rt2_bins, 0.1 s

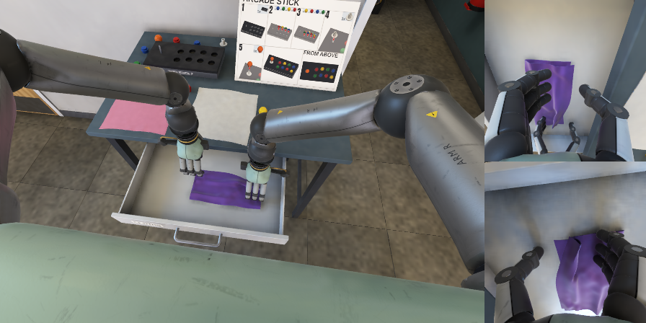R 470 7 725, 2 1 -100, -100 1 -2, 83, tips 0 -45 145, 23 56 145, 0 56 145, -23 55 145. L 481 214 801, -1 0 -100, 100 -1 -1, 44, tips 0 32 145, 23 -30 147, 0 -30 147, -23 -31 147. Base. Head 8 60. Camera 122 11 1476, 49 7 -87, 14 -99 0

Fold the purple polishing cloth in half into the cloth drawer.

0 130 128 128 128 129 128 94 128 128 128 128 126 128 128 126 128 128 126 129 128 128 128 128 128 128 164 128 128 128 128 128 128 128 128 128 128 128 128 128 128 128 128 128
